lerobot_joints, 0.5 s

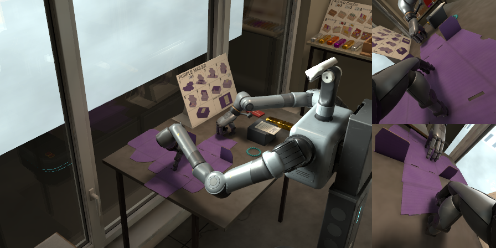R joints 40 60 -47 106 76 -52 -10, 585 -160 11, 1 0 -100, 57 82 1, 11, tips 17 15 108, 25 42 64, 6 44 75, -13 40 67. L joints 43 35 -25 78 82 -85 -61, 621 152 16, 3 -3 -100, -1 100 -3, 96, tips 17 13 121, 29 -106 123, 6 -107 124, -18 -107 121. Torso joints 576. Camera -402 1477 1263, 51 -68 -53, -80 -60 0
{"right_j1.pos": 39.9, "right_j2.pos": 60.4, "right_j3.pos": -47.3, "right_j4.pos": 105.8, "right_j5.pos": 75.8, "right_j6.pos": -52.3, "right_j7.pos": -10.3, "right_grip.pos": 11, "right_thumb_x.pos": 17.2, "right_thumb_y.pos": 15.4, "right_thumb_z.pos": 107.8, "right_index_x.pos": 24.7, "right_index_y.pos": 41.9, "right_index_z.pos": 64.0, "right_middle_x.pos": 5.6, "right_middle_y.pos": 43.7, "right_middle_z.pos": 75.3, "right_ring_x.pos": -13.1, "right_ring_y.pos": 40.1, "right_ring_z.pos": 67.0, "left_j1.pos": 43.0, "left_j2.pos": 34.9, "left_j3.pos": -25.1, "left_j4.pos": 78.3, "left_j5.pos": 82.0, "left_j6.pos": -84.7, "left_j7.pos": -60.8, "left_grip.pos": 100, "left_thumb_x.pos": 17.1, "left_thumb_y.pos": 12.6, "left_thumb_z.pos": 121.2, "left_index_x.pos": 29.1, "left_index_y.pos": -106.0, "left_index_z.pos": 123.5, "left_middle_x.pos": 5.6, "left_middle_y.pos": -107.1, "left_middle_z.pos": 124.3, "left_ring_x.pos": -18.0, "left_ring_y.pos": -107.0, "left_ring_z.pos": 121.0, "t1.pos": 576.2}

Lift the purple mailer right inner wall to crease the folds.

{"right_j1.pos": 40.1, "right_j2.pos": 58.6, "right_j3.pos": -48.4, "right_j4.pos": 103.7, "right_j5.pos": 75.0, "right_j6.pos": -51.7, "right_j7.pos": -10.9, "right_grip.pos": 12, "right_thumb_x.pos": 17.2, "right_thumb_y.pos": 15.1, "right_thumb_z.pos": 108.2, "right_index_x.pos": 24.3, "right_index_y.pos": 41.6, "right_index_z.pos": 64.3, "right_middle_x.pos": 5.6, "right_middle_y.pos": 43.6, "right_middle_z.pos": 75.3, "right_ring_x.pos": -13.1, "right_ring_y.pos": 40.1, "right_ring_z.pos": 67.3, "left_j1.pos": 43.2, "left_j2.pos": 33.8, "left_j3.pos": -26.9, "left_j4.pos": 75.5, "left_j5.pos": 81.1, "left_j6.pos": -84.4, "left_j7.pos": -61.7, "left_grip.pos": 91, "left_thumb_x.pos": 18.3, "left_thumb_y.pos": 8.3, "left_thumb_z.pos": 122.1, "left_index_x.pos": 29.1, "left_index_y.pos": -106.0, "left_index_z.pos": 123.5, "left_middle_x.pos": 5.6, "left_middle_y.pos": -103.8, "left_middle_z.pos": 126.5, "left_ring_x.pos": -18.0, "left_ring_y.pos": -107.0, "left_ring_z.pos": 121.0, "t1.pos": 575.0}
